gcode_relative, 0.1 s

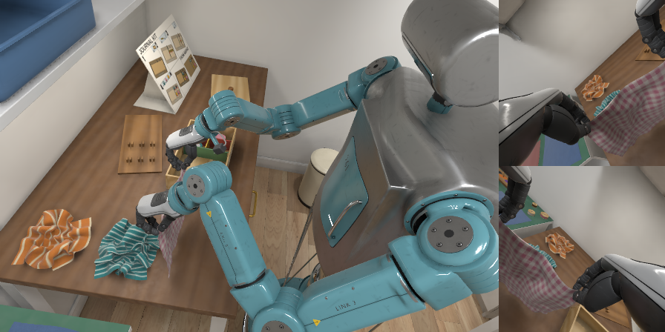R 524 -95 233, -1 0 -100, 100 0 -1, 0, tips 15 42 122, 22 54 125, 4 53 124. L 527 107 232, -1 0 -100, -100 0 1, 0, tips 16 -44 122, 21 -57 125, 4 -52 124. Base. Camera 377 501 853, -4 -72 -70, -99 -8 14

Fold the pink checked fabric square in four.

T1 G91 G1 X2.2 Y0.0 Z5.4
T2 G91 G1 X2.5 Y-0.2 Z5.0 A0.0 B0.0 C-0.2 S0.0
